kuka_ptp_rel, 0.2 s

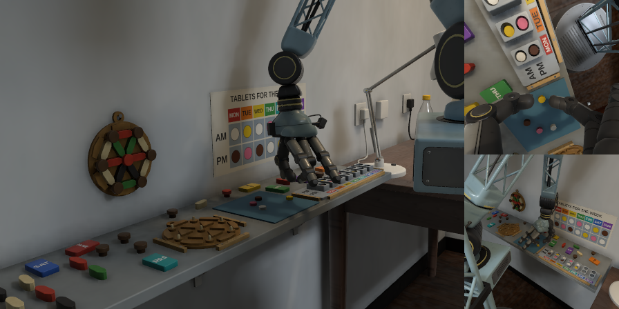R joints 57 34 37 134 -36 31 -126, 447 -166 46, -11 10 -99, -70 70 14, 24, tips 0 -25 158, 30 124 157, 0 22 160, -30 125 157. Torso joints 489. Camera 169 947 340, 37 -91 -19, -93 -37 -4

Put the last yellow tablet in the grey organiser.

PTP_REL {A1 -2.62, A2 1.19, A3 -0.64, A4 -0.24, A5 -0.88, A6 -0.74, A7 1.79}
GRIP(24.8)
